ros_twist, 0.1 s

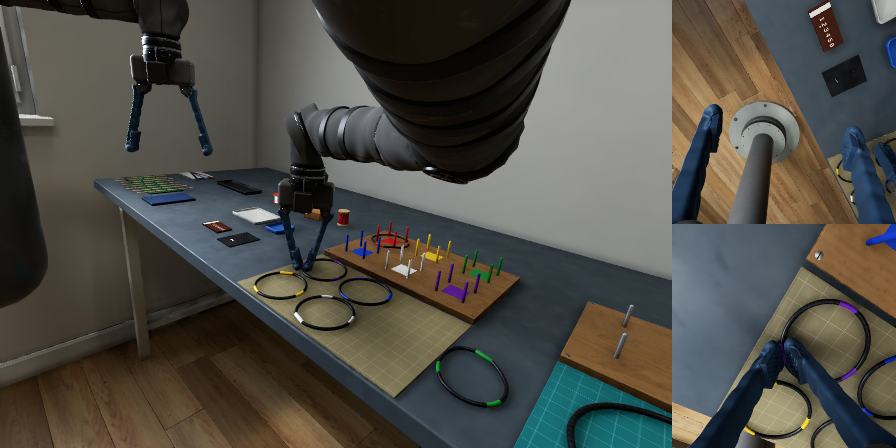R 558 59 15, 0 0 -100, 45 -89 0, 3. L 480 338 210, 1 0 -100, 64 -77 1, 124. Camera 58 -290 301, 83 47 -31, 51 -86 8

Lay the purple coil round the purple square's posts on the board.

right_twist: {linear: {x: 0.017, y: -0.022, z: 0.139}, angular: {x: 0.00, y: 0.00, z: 0.00}}
right_gripper: {position: 0.000}
left_twist: {linear: {x: 0.000, y: 0.000, z: 0.000}, angular: {x: 0.00, y: 0.00, z: 0.00}}
left_gripper: {position: 0.124}
